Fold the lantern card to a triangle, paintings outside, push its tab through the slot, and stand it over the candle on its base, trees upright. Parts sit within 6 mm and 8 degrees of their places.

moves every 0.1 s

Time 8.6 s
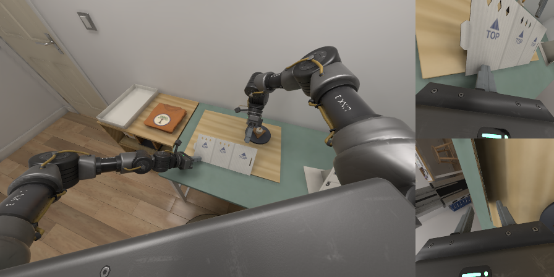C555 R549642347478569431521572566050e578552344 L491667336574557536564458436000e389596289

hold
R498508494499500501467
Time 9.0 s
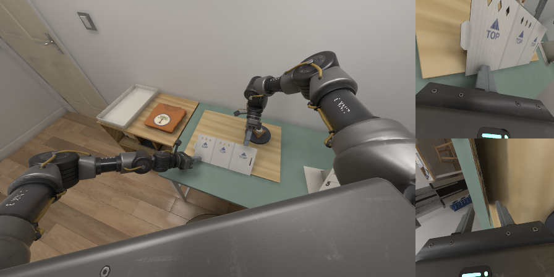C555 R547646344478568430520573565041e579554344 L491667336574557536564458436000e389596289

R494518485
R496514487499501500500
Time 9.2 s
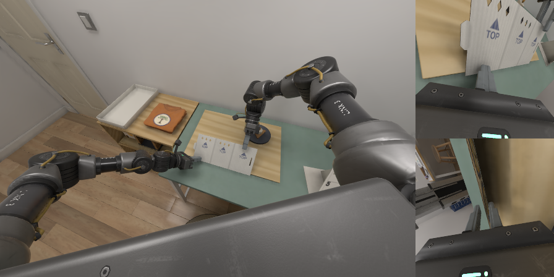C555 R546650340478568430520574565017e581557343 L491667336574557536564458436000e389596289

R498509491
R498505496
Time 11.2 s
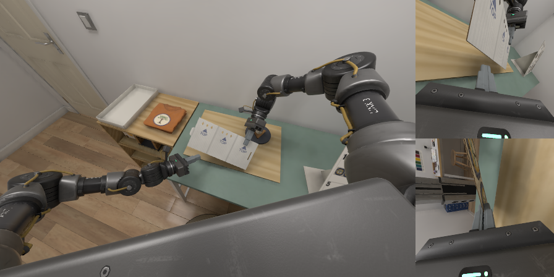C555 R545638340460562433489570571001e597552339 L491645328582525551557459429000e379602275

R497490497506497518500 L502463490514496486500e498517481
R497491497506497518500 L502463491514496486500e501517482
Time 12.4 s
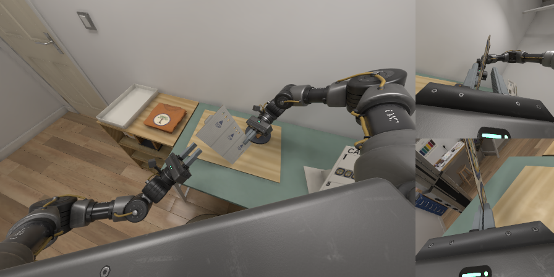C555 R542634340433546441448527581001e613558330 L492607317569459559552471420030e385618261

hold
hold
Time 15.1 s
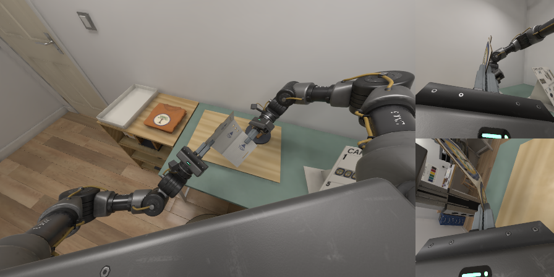C555 R543631338434547441474559577001e616558329 L505601322567458561573520434002e398621270

R500494498490506491500 L505502496514491511500
R500494498490507491500 L505502497514490511500
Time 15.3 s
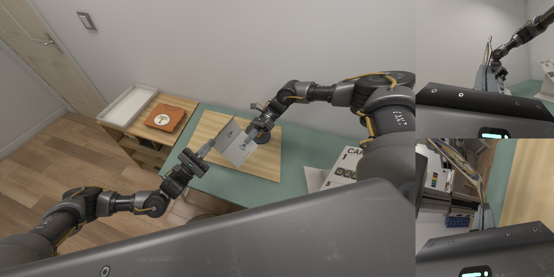C555 R543630338434548441482565573001e616558328 L506602321566457561575532442002e400622270

R499494499490507491500 L505503497514491511500
R499494498490507491500 L506503498514491512500
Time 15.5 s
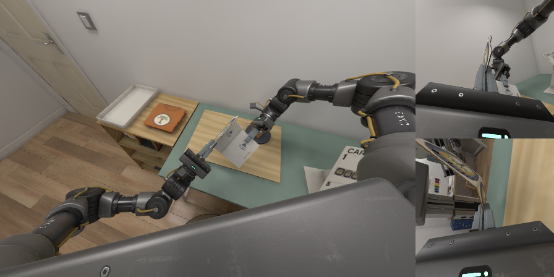C555 R543629338435548442492572569001e617558328 L508602320565456562575546454002e402623270

R499494498490507491500 L506504498514490512500
R499494499490506491500 L506505498514490511500
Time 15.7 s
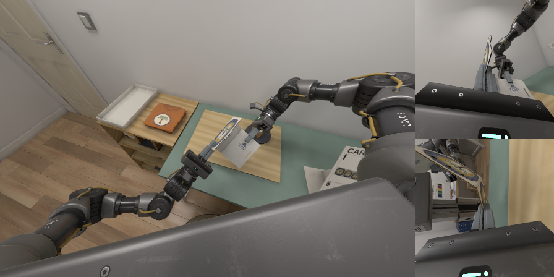C555 R543628338435548442499576565001e618558327 L509603320565455562575555462002e403624270

R499494499490506492500 L506505499514491511500
R498494499490507491500 L505505500514491511500e508501504
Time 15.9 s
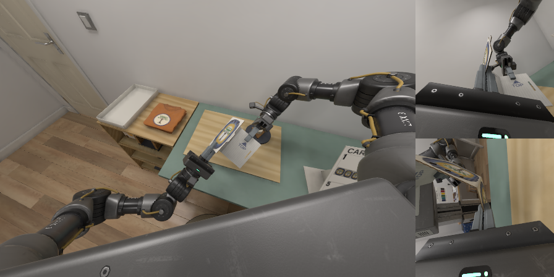C555 R543626337435549442509581558001e618558327 L510604320563454562571566476002e405625269

R498494499490507491500e502496499 L505505500514491511500e508500505
R498493500490507491500 L505505500514490511500
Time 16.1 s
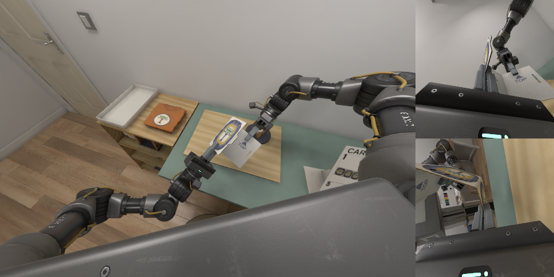C555 R543625337435549442518584552001e618557327 L511606320563453562567573487002e407625270

R497493500490506491500 L505505501514490511500
R497493500490506491500 L504506502513490511500
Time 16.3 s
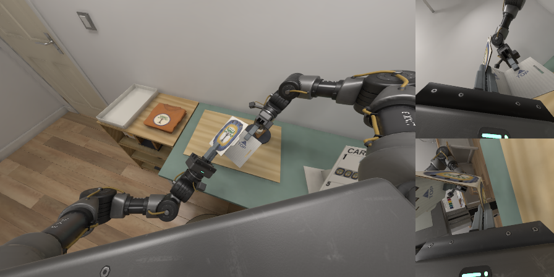C555 R542624338436550442524585547001e618557327 L512606320562452562563578497002e409626270

R497493500490507491500 L504506502513491511500
R496493500490507491500 L504507502514491512500
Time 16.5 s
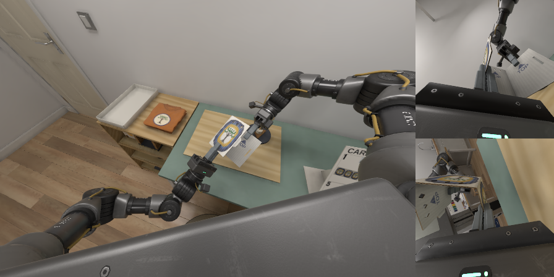C555 R541622338436550442534586538001e618556327 L513608321561451562555583511002e411626270

R496493500490507492500 L504507502514490512500
R496493500490507492500 L503507503514490512500
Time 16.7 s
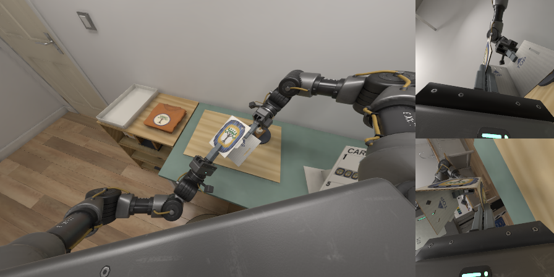C555 R540621338436551442541586530001e618557327 L514610322561450562546585524002e413627270

R496493501490507491500 L502507505513491511500e507498506
R496493501490507491500 L502507505513490511500
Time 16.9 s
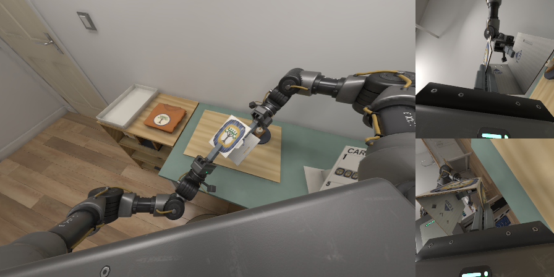C555 R540619338436551442549585522001e618557327 L514611323560449562537586535002e414627271

R495493502490507492500 L502507505513490511500
R495493502491506492500 L502507505513490511500
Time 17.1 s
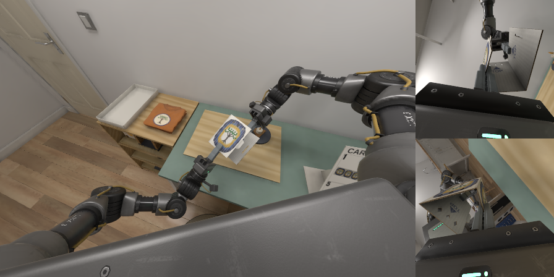C555 R539619338436551442553583516001e618557327 L514612324560448561530585543002e416627272

R495493502491506492500 L501506505513491511500
R495494502491506493500 L501506505512492510500
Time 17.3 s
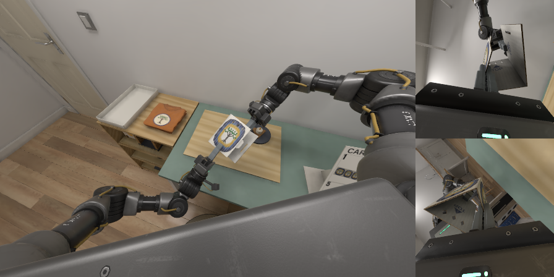C555 R538617339437552442560580506001e617557328 L515614325559447561517582555002e418627272

R496495501493505494500 L501505504509494508500
R498496501495503496500 L500503503507495506500
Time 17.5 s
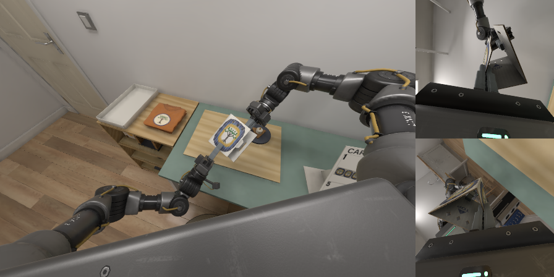C555 R537616339437552443564577501001e617557328 L515615326559446560511579560002e419627273

R499498500497502498500
R499499500
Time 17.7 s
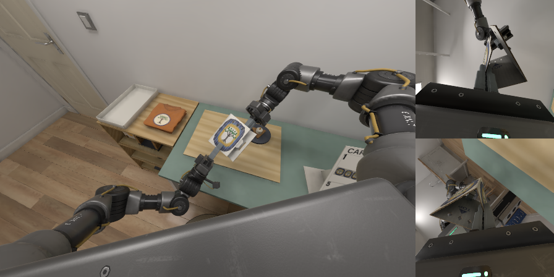C555 R537616339437552443565576498001e616557328 L515615326559446560508578562002e419627273

hold
hold
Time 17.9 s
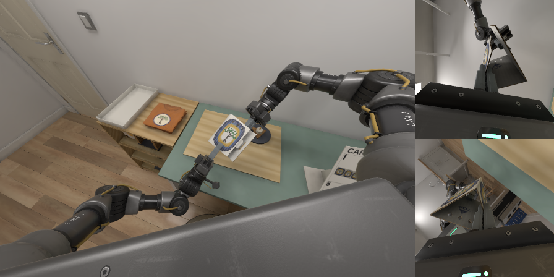C555 R537616339437552443564576498001e617557328 L515615326559446560508578562002e419627273

L503502497505497504500
L507503495509494507500
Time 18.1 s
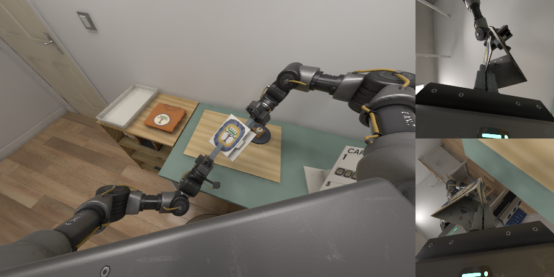C555 R537616339437552443564576499001e617557328 L516615326559446560503576565002e419627273

L507503494508494507500
L506501495504497504500
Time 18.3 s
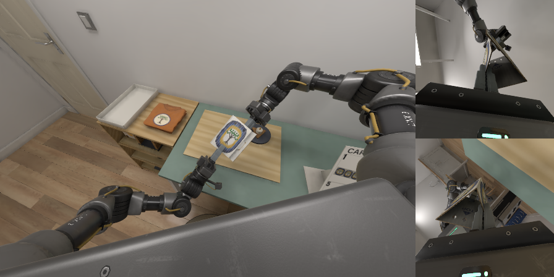C555 R537616339437552443564576499001e616557328 L517616325559445560497572569002e421628273

L504500495500500501500
L504499494498502498500
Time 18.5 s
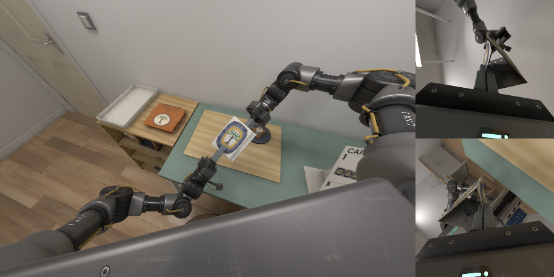C555 R537616339437552443564576498001e617557328 L518616324559446560498573568002e422628272

L504499493497503497500e502500501
L504498493497503497500
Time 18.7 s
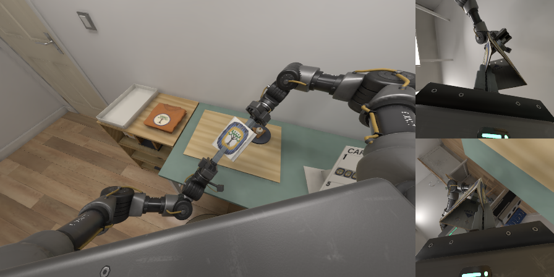C555 R537616339437552442565576499001e616557328 L519615323558446560500574567002e422628272

L503499495498503498500
hold
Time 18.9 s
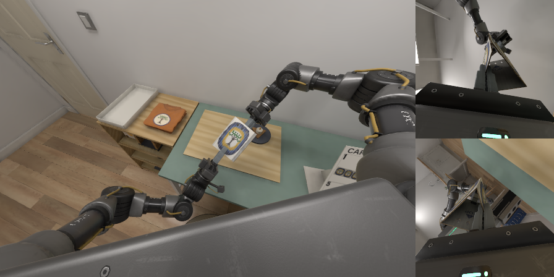C555 R537616339437552442565576499001e616557329 L519615322558446560502575566002e423628272

L500501500502501501500
L498501502503499503500
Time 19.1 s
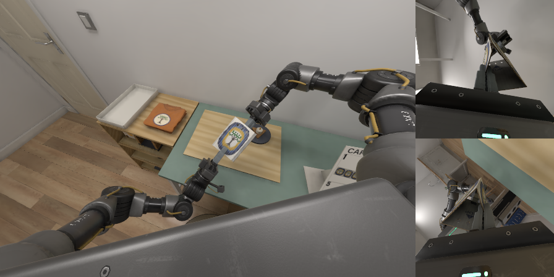C555 R537616339437552442565576499001e616557329 L519615322559445560501574567002e423628272

L499501503504498504500
L500502501504498503500
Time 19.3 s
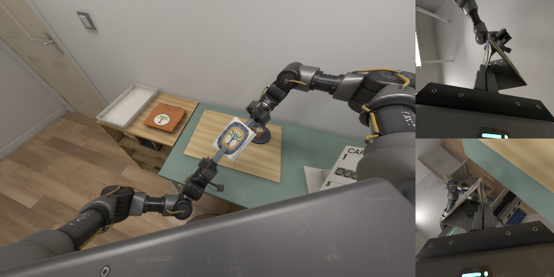C555 R537616339437552443564577499001e616557328 L519615323559446560498573568002e422628273

L502502499504498503500
L503502498504497504500
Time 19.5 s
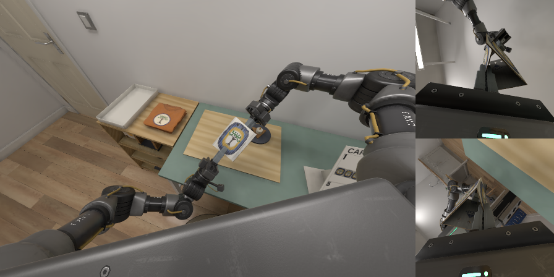C555 R537616339437552443564576499001e617557328 L519616323559445559496571570002e423628273

hold
hold
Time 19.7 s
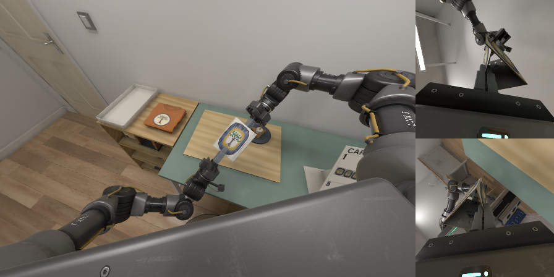C555 R537616339437552443564577499001e616557328 L519616322559445559493570571002e424628273

hold
L500501500501500501516
hold
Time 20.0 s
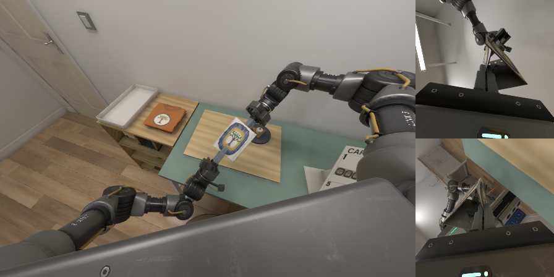C555 R537616339437553443564577500001e617557328 L519616322559445559493570571002e424628272

hold
hold
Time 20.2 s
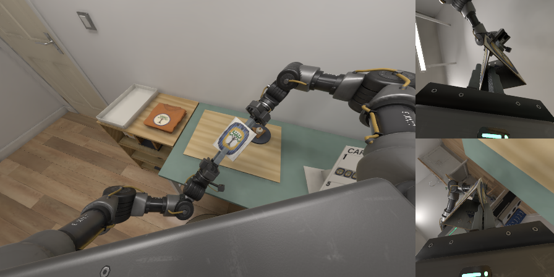C555 R537616339437552443564577499001e616557328 L519616322559445559493569572018e424628272

hold
hold
L500500499
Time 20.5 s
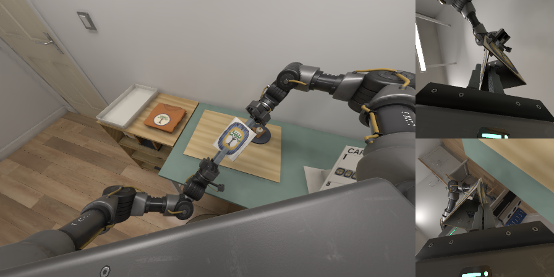C555 R537616339437552442564577498001e616557328 L519616322559445559493569572018e424628273

R502498501 L496503495
R504497503 L492507492
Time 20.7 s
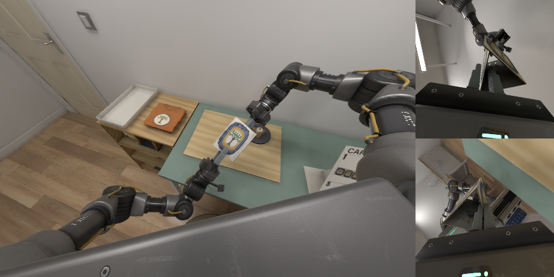C555 R537615340437552442564577498001e616557328 L519617322559445559493569572018e423628272

R508496508502499499500 L488510489
R511497512505497498500 L487511488
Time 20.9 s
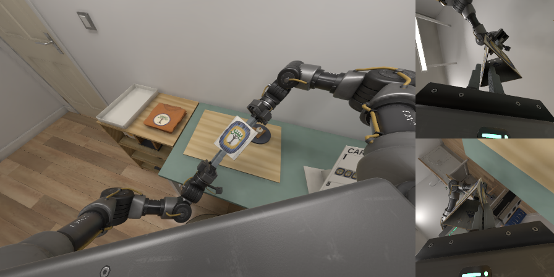C555 R538615340437552442564577499001e616555329 L517618320559445559493569572018e421629270

R514501516510494497500 L491508491e492506486
R516507518514492497500 L496504495e495505488
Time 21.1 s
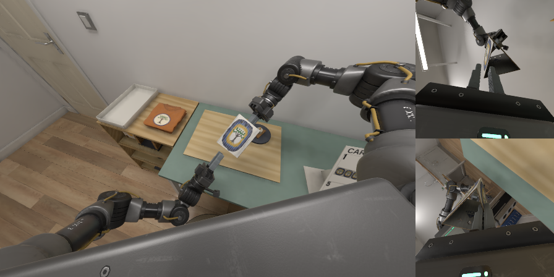C555 R541615344440557444566575507001e614552330 L515621318559445559493569572018e420630268

R517509519517490496500 L498502498
R517509520517489496500 L498502498
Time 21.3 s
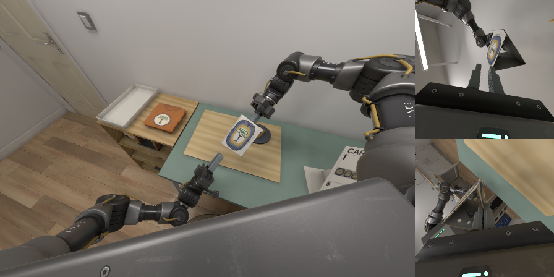C555 R545617348445565447566572520001e612549332 L514621317559445559493569572018e419631266

R517507520516489495500 L498501498
R517507520516489495500 L498501498
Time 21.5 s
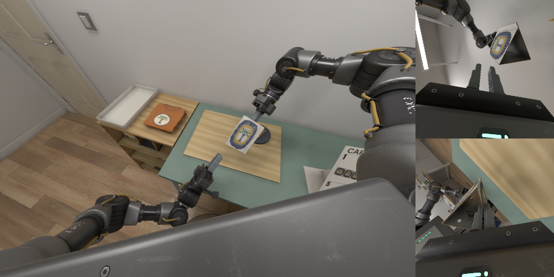C555 R547618352450570450566569530001e610545333 L514622317559445559493569572018e419631266

R517506520516488495500 L498501498
R518505520516488495500e493482502 L498502498
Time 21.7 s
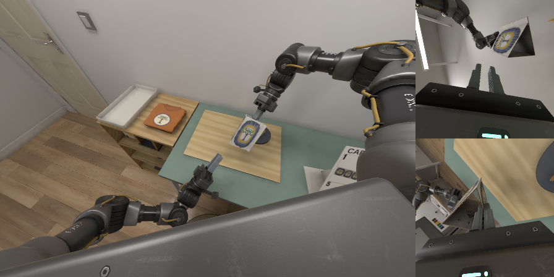C555 R552620357458579456565560546001e608542333 L513622316559445559493569572018e418631265

R518504520515488494500 L498502498
R519503521515488494500 L498502498
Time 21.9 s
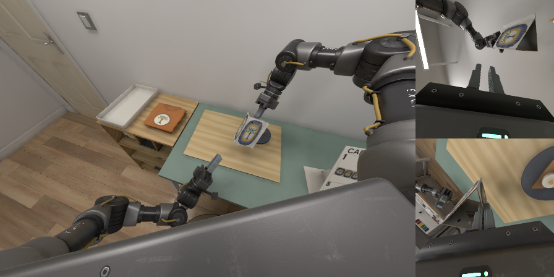C555 R556621361464585462563552558001e606538334 L513622316559445559493569572018e418631265

R519502522515488493500 L498501498
R520501523515488493500 L498501498
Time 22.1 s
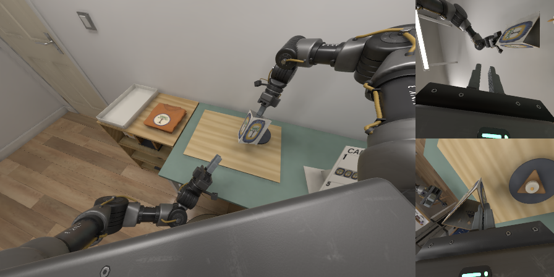C555 R560621366471590468559543568001e605536334 L513623316559445559493569572018e418631265

R521500523514487493500 L498501498
R522499523514487493500 L498502498
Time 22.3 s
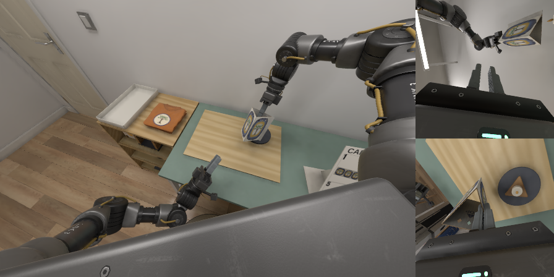C555 R564621371478594475554533577001e604534334 L512623315559445559493569572018e417632264

R523498523513487492500 L498502498
R523497524513487492500 L498502498
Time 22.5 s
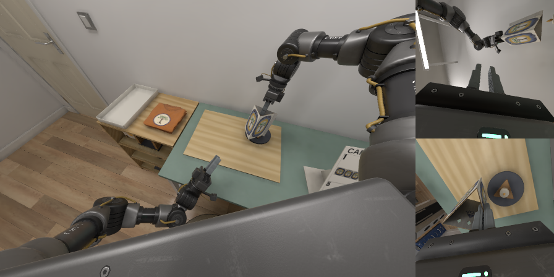C555 R569621375485597483548522585001e604532334 L512623315559445559493569572018e417632264

R522496523512488491500 L498502498
R522496522511489492500 L498502498
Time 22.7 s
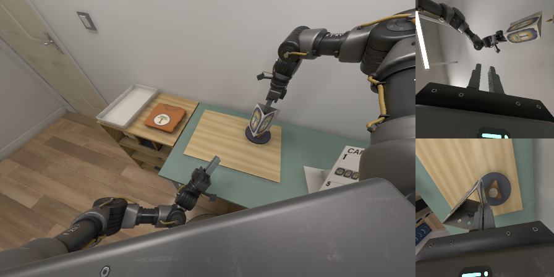C555 R573620380492599490541512590001e603530334 L511624315559445559493569572018e417632264

R518498517508491493500 L499501498
R514501513506494495500
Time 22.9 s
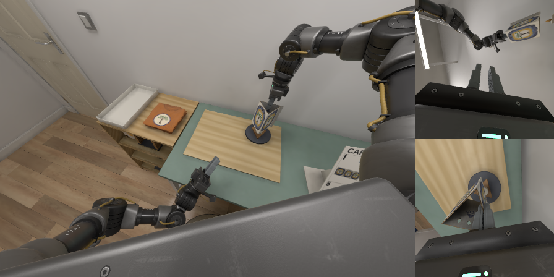C555 R578620384498600496535504594001e603529334 L511624314559445559493569572018e417632263

R507501507504496497500 L500500499
hold
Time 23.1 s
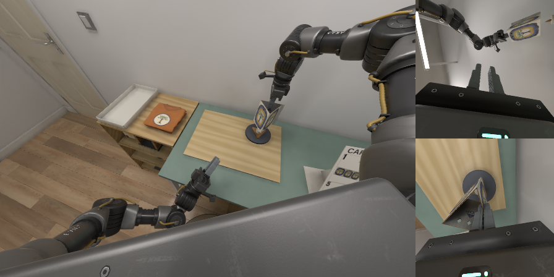C555 R579620386500600499533501595001e603529334 L511624314559445559493569572018e417632263

hold
R500500500
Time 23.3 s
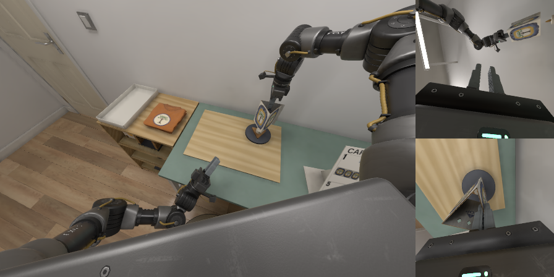C555 R579620386500600500532500595001e603529334 L511624314559445559493569572018e417632263

hold
R500500500
R500501500
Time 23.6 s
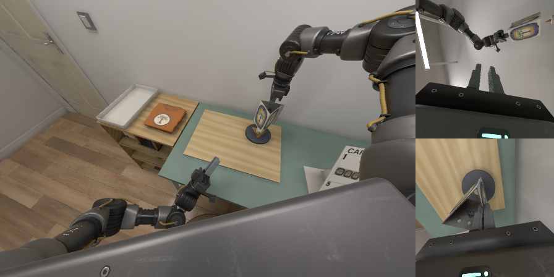C555 R579620386501600500532500595001e603529334 L511624314559445559493569572018e417632263

R500509499
R500518499
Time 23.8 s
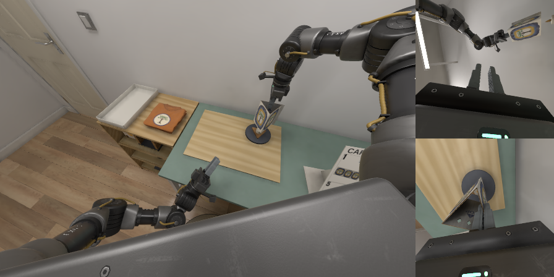C555 R579621386501600500532500595001e603530334 L511624314559445559493569572018e417632263

R501524500e504521502
R501526500501499501500
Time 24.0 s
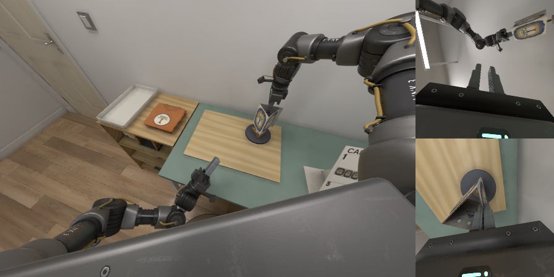C555 R580626386501600500532500595001e604533335 L511624314559445559493569572018e417632263

R501523500
R500517500
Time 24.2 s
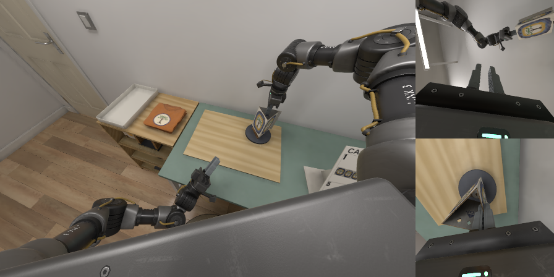C555 R580630386500600500531500595001e604537335 L511624314559445559493569572018e417632263

R499512500
R499509500 L499500500
